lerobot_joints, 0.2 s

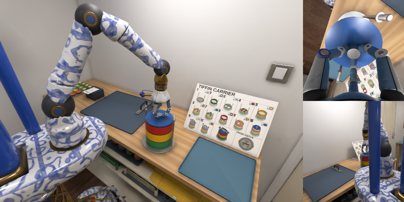R joints 12 24 -7 108 4 48 -39, 469 -133 189, -2 1 -100, 95 30 -1, 26, tips 0 -21 146, 19 10 146, -18 10 146. Torso joints 580. Base. Camera 23 -621 648, 54 68 -50, 78 -63 0
{"j1.pos": 12.2, "j2.pos": 24.3, "j3.pos": -7.2, "j4.pos": 108.4, "j5.pos": 3.9, "j6.pos": 48.5, "j7.pos": -38.9, "grip.pos": 18, "thumb_x.pos": 0.0, "thumb_y.pos": -20.7, "thumb_z.pos": 146.2, "index_x.pos": 18.7, "index_y.pos": 10.4, "index_z.pos": 146.2, "middle_x.pos": -17.6, "middle_y.pos": 10.3, "middle_z.pos": 146.0, "t1.pos": 579.7, "forward.pos": 0.0, "left.pos": 0.0, "turn_left.pos": 0.0}

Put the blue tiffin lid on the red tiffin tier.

{"j1.pos": 12.2, "j2.pos": 24.2, "j3.pos": -7.1, "j4.pos": 108.6, "j5.pos": 3.9, "j6.pos": 48.4, "j7.pos": -38.8, "grip.pos": 8, "thumb_x.pos": 0.0, "thumb_y.pos": -17.2, "thumb_z.pos": 144.2, "index_x.pos": 13.2, "index_y.pos": 6.8, "index_z.pos": 143.7, "middle_x.pos": -12.1, "middle_y.pos": 7.3, "middle_z.pos": 143.5, "t1.pos": 579.8, "forward.pos": 0.0, "left.pos": 0.0, "turn_left.pos": 0.0}
